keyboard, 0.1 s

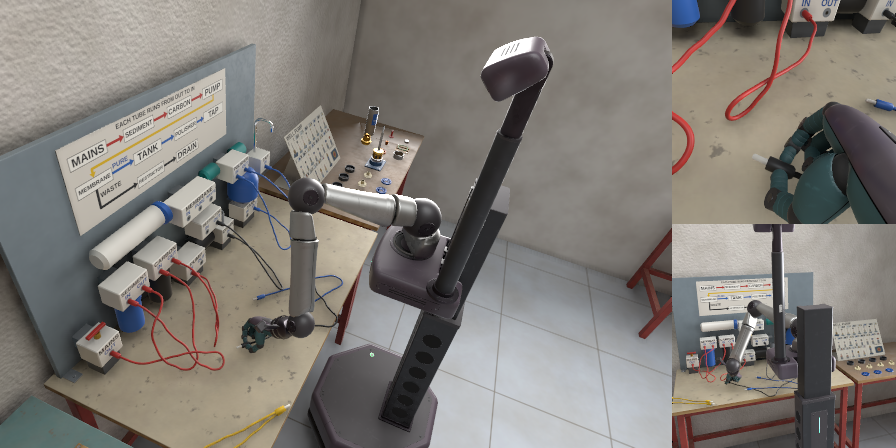R -113 1133 799, -40 88 -25, -53 0 85, 2, tips 20 33 107, 18 55 110, 7 46 62, -10 44 55, -22 42 50. Base. Camera 1161, 9 62 78, 99 -14 0

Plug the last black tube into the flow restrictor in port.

> x2
